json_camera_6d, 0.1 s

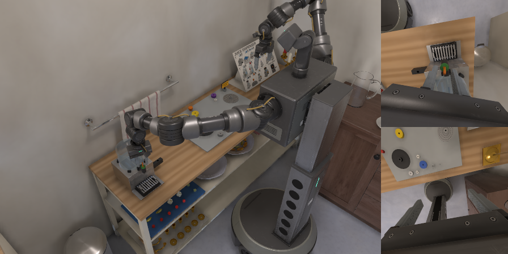R 407 -364 1770, 4 75 66, 72 -48 50, 110. L -240 178 1564, 4 75 66, -92 28 -26, 33. Base. Camera 2094, -4 -75 -66
{"right": {"position": [0.407, -0.364, 1.770], "rotation": [-0.697, -0.456, 0.554, 0.716, -0.483, 0.504], "gripper": 0.110}, "left": {"position": [-0.240, 0.178, 1.564], "rotation": [0.382, 0.604, -0.700, -0.923, 0.281, -0.261], "gripper": 0.033}, "base": [0.000, 0.000, 0.000]}

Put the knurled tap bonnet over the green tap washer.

{"right": {"position": [0.408, -0.364, 1.770], "rotation": [-0.697, -0.456, 0.553, 0.716, -0.482, 0.504], "gripper": 0.110}, "left": {"position": [-0.234, 0.140, 1.539], "rotation": [0.366, 0.608, -0.704, -0.930, 0.271, -0.249], "gripper": 0.050}, "base": [0.000, 0.000, 0.000]}
